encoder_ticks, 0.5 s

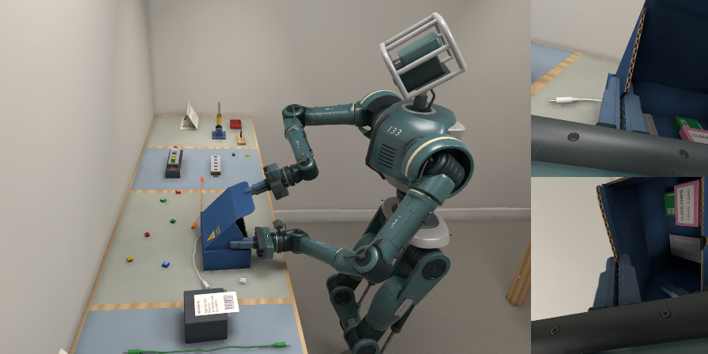R joints 80 22 -104 112 10 -89 12, 532 -42 208, 90 -4 -42, -43 -1 -90, 2. L joints 39 22 -81 81 -55 -65 -70, 589 86 97, 100 2 3, 2 -100 0, 2. Torso joints 446. Base. Camera 676 1174 906, -14 -88 -46, -99 13 6
2962,2298,867,3324,2167,1032,2185,2,2492,2297,1129,2971,1417,1305,1249,2,446,0,0,2048

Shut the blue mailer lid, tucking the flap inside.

3015,2316,981,3310,2486,1056,2069,0,2469,2320,1123,3027,1408,1284,1242,0,445,0,0,2048
